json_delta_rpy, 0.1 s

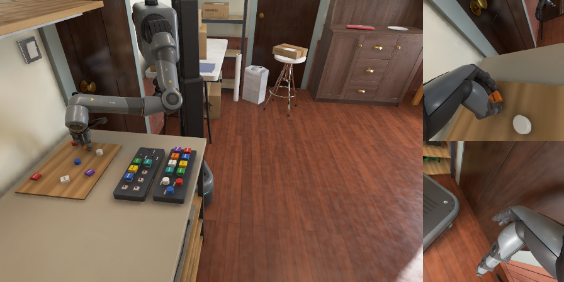R 28 -368 568, -25 1 -97, 97 0 -25, 96, tips 17 -13 122, 29 106 123, 6 107 125, -18 107 121. L 451 336 825, 1 -2 -100, -29 96 -2, 26, tips 17 -26 123, 26 -69 124, 6 -69 124, -13 -40 66. Base. Camera 271 1337 1468, -30 -76 -58, -93 36 1

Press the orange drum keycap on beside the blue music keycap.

{"left": {"grip": 0.09, "ring": {"ring_x": 0.0, "ring_y": 0.0, "ring_z": -1.3}}}
